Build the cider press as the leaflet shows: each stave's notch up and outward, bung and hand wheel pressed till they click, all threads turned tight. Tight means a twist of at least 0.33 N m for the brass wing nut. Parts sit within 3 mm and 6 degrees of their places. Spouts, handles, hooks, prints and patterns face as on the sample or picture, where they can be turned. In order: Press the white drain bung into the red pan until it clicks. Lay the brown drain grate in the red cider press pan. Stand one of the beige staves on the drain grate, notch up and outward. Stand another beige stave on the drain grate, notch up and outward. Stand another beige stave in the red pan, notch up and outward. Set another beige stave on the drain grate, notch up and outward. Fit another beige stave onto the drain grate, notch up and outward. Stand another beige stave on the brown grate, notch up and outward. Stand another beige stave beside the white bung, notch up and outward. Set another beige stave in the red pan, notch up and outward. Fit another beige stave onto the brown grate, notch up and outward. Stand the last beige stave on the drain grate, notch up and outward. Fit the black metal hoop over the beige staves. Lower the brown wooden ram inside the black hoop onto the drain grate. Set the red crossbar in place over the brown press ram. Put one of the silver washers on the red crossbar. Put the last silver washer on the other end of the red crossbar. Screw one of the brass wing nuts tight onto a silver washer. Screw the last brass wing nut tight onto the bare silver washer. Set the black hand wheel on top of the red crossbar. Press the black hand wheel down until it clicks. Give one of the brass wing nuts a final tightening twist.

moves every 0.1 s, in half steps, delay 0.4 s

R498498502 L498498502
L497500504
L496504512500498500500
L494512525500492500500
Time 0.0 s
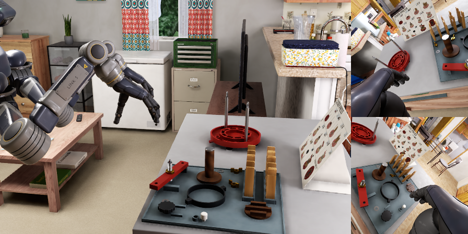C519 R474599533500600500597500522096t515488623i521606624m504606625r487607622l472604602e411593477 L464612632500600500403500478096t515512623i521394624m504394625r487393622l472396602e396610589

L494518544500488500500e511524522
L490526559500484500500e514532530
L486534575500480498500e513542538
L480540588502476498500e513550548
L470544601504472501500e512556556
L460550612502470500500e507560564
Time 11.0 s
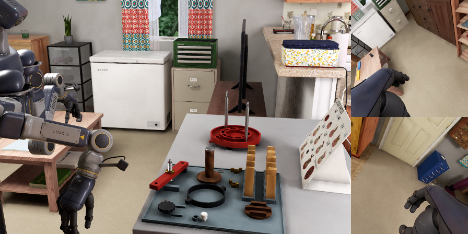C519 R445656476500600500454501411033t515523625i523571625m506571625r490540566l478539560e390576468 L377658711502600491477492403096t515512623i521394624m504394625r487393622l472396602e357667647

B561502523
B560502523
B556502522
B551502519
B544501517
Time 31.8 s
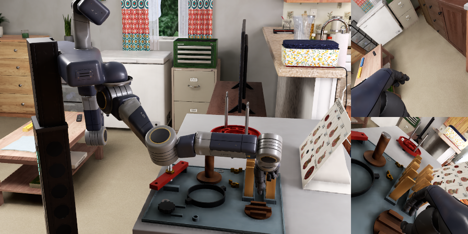C519 R571659530502599511521489597018t515531625i524563625m506563626r490540566l479540559e494612514 L417658738504600491494492401096t515512623i521394624m504394625r487393622l472396602e410667673

hold
hold
hold
R497498503
hold
R497498503
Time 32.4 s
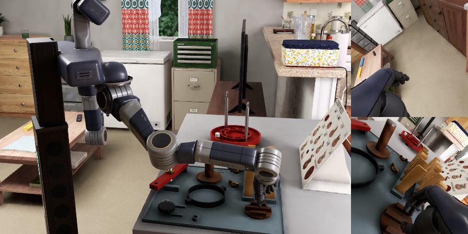C519 R571667530502600510522490597018t515531625i524563625m506563626r490540566l479540559e495617516 L417658738504600491494492401096t515512623i521394624m504394625r487393622l472396602e410667673

hold
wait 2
R497508501500496500500
R495520502500494500500
R497524503500496500500
R497520501t500505500i500497501m500495500
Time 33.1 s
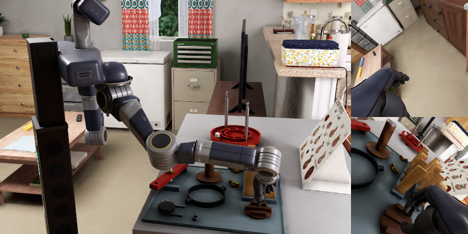C519 R571667530502600510522490597018t515531625i524563625m506563626r490540566l479540559e494617516 L417658738504600491494492401096t515512623i521394624m504394625r487393622l472396602e410667673

R498512499
R498508499t500506500i500496500m500494500
Rt500505500i500494500m500494500
Rt500500499i500494500m500499500
Rt500503499i500499500m500498499
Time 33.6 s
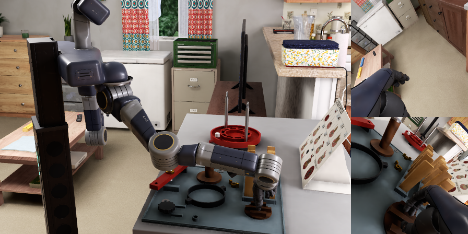C519 R571672531502599510519490598014t515533625i524562626m506561626r490540566l479540559e496618517 L417658738504600491494492401096t515512623i521394624m504394625r487393622l472396602e410667673

Rt500509497i499498498m500496497r500500499
Rt501515496i499496497m499494497r500500497l500500498
Rt501517494i499493497m499492496
Rr500500497l501500497
Rt502515495r500500497
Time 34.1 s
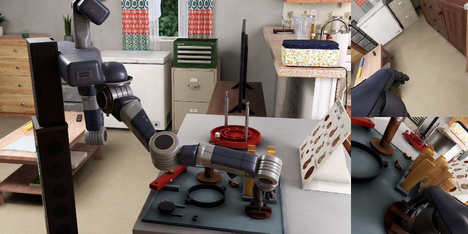C519 R571673531502599510519490598009t515534625i524558626m506558626r490540566l479540559e496619518 L417658738504600491494492401096t515512623i521394624m504394625r487393622l472396602e410667673

R497490501r500500497l501500498
R497474501r500500497l500500498
R497462501
R497460501t501515495r500500497l500500498
R497470501
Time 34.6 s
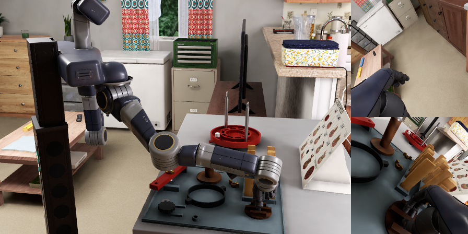C519 R571673531502600510519490598007t515536624i524558625m506558625r490540562l479540556e496619518 L417658738504600491494492401096t515512623i521394624m504394625r487393622l472396602e410667673

R497484501r500501498l500501498
hold
hold
Rr499501499l500501499
R497492501e503486499 L497494501e500494500
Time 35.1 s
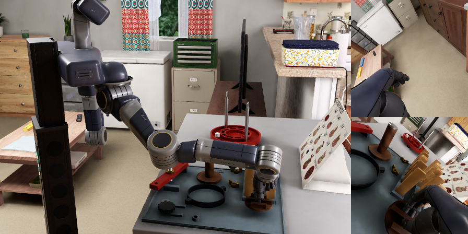C519 R571665531502600510519490598007t515536624i524558625m506558625r491540558l479540553e495617516 L417658738504600491494492401096t515512623i521394624m504394625r487393622l472396602e410667673

R497480501e501476498 L497482501e500482500
R498466499r500501499e502466501 L497470501e498468499
R497456501e502460501 L497460501e499460502
R497448501e500454500 L497450501e505456510
R497446501e501454498 L497448501e506456513
R497450501e502456501 L497454501e502458507
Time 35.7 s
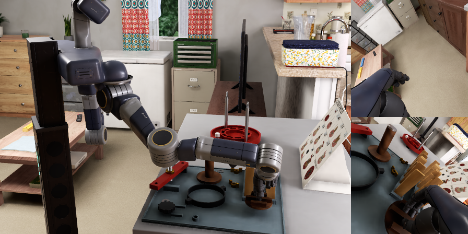C519 R571663531502600510519490598007t515536624i524558625m506558625r490541557l478541551e495614516 L417656738504600491494492401096t515512623i521394624m504394625r487393622l472396602e411665673

R497456501e502460501 L497460501e500460500
R497458501e502460501 L497460501e500460500
R497460501e502460501 L496462500e499460497
R497460501e502460501 L496462500e499460497
R497458501e502460501 L498462499e501460498
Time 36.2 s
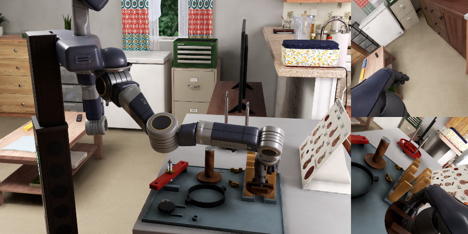C519 R571650530502600510519490598007t515536624i524558625m506558625r490542556l478542551e495602515 L417643738504600492494492401096t515512623i521394624m504394625r487393622l472396602e411654675

R497458503e502460501 L497460501e500460500
R497458501e502460501 L497460501e500458500
R496458500e502460501 L497460501e500458500
R496458500e502460501 L497460501e499460497
R497458501e502458501 L497460501e499458497
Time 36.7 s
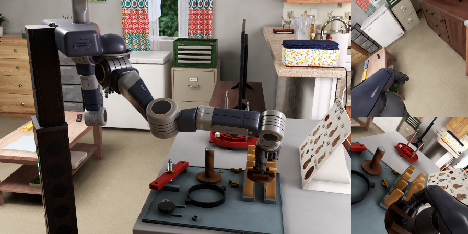C519 R571641530502600510519490598007t515536624i524558625m506558625r490542556l478542551e495591515 L417633738504600491494492401096t515512623i521394624m504394625r487393622l472396602e411643675

R497462501e501460503 L497466501e497460490
R497474501i498492497r500501499e503466503 L497476501e494466483
R497488501 Le496482488
hold
R497496501
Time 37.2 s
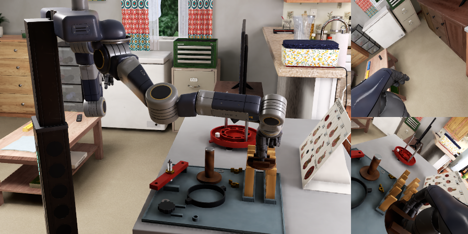C519 R571628530502599510519490598007t515536624i524558625m506558625r490542556l478542551e495580515 L417621738504600492494492401096t515512623i521394624m504394625r487393622l472396602e411631675

hold
hold
R496478505500506500500
R496460511500514500500
R495450526498524499500
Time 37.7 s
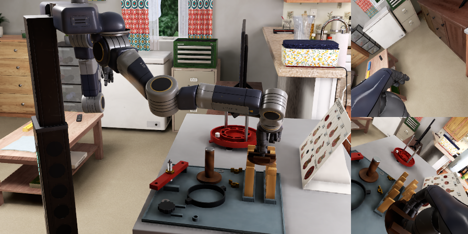C519 R571626531502600510519490598007t515536624i524558625m506558625r490543556l478542551e495576516 L417618738504600491494492401096t515512623i521394624m504394625r487393622l472396602e410627672

R493452542500532500500
R494460557500536500500
R494472568500538500500e461516485
R493480576500538500500e466516489
R492486578501538498500e475512493
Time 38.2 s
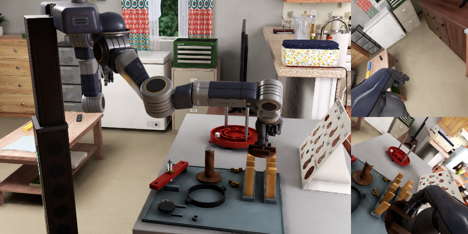C519 R571619533502600509529491595007t515536624i524558625m506558625r490543556l478542551e491576513 L417618738504600492494492401096t515512623i521394624m504394625r487393622l472396602e410627672

R491490582501538498500e482508496
R491492582500538500500e494502498
R492492585502538501500e508498503
R492492585502538501500e519494507
R492494585500538500500e530492511
